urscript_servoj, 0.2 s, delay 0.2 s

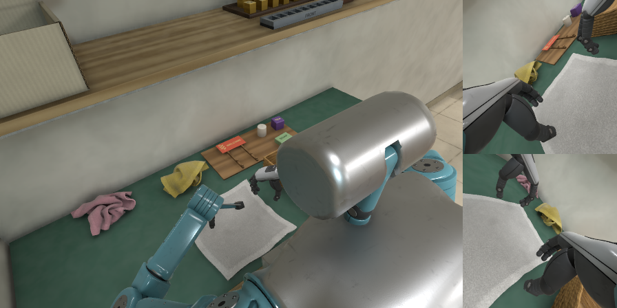R joints 80 47 -84 133 42 -74 63, 435 -105 63, 0 0 -100, 90 44 0, 55, tips 15 12 124, 21 82 126, 4 82 125. L joints 54 31 -53 126 29 -96 52, 469 97 68, 0 0 -100, -97 24 0, 56, tips 15 -12 124, 21 -82 125, 4 -82 125. Torso joints 252. Base. Camera -37 298 794, 64 -38 -66, -55 -83 -6
servoj([1.3901, 0.8123, -1.4669, 2.3155, 0.7265, -1.2952, 1.0924]) # right
rq_move(108) # right
set_thumb([0.015, 0.012, 0.124]) # right
set_index([0.021, 0.082, 0.126]) # right
set_middle([0.004, 0.082, 0.125]) # right
servoj([0.9425, 0.5394, -0.9333, 2.2031, 0.5030, -1.6804, 0.9068]) # left
rq_move(107) # left
set_thumb([0.015, -0.012, 0.124]) # left
set_index([0.021, -0.082, 0.125]) # left
set_middle([0.004, -0.082, 0.125]) # left
set_torso([0.252])
set_base([0.000, 0.000, 0.0000])

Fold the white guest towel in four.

servoj([1.3702, 0.7066, -1.4544, 2.2969, 0.6428, -1.5137, 1.3437]) # right
rq_move(78) # right
set_thumb([0.015, 0.004, 0.124]) # right
set_index([0.021, 0.089, 0.126]) # right
set_middle([0.004, 0.089, 0.125]) # right
servoj([0.8986, 0.5631, -0.9241, 2.2780, 0.4342, -1.7776, 1.0316]) # left
rq_move(78) # left
set_thumb([0.015, -0.004, 0.124]) # left
set_index([0.021, -0.089, 0.125]) # left
set_middle([0.004, -0.089, 0.125]) # left
